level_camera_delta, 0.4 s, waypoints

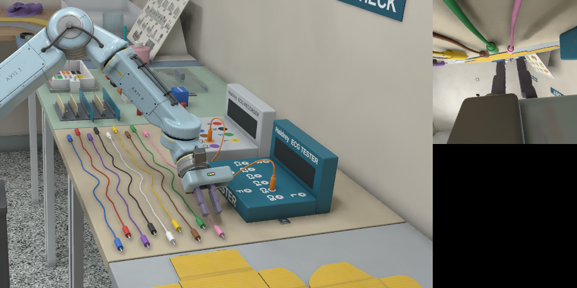R 28 620 1191, 36 62 -70, 89 0 45, 19. Base. Camera 659, 3 37 93, 100 -8 0

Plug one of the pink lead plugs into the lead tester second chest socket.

R516524475499500499499 B500500500
